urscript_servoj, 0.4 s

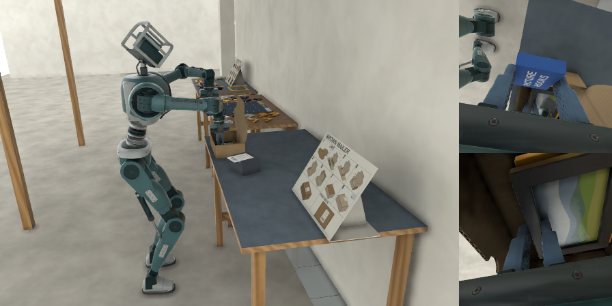R joints 84 1 -105 81 83 -89 -11, 425 14 862, 1 -25 -97, 100 5 0, 16. L joints 104 55 -95 119 100 -92 -24, 388 210 1031, 0 0 -100, 100 3 0, 49. Torso joints 408. Base. Camera 196 -2062 1567, 13 93 -34, 99 -14 -2
servoj([1.4638, 0.0229, -1.8274, 1.4160, 1.4503, -1.5458, -0.1954]) # right
rq_move(219) # right
servoj([1.8086, 0.9557, -1.6587, 2.0824, 1.7370, -1.5984, -0.4151]) # left
rq_move(142) # left
set_torso([0.408])
set_base([0.000, 0.000, 0.0000])

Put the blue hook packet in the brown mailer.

servoj([1.4589, 0.0201, -1.8257, 1.4121, 1.4467, -1.5468, -0.1957]) # right
rq_move(175) # right
servoj([1.8078, 0.9550, -1.6590, 2.0806, 1.7367, -1.5980, -0.4164]) # left
rq_move(156) # left
set_base([0.000, 0.000, -0.0001])
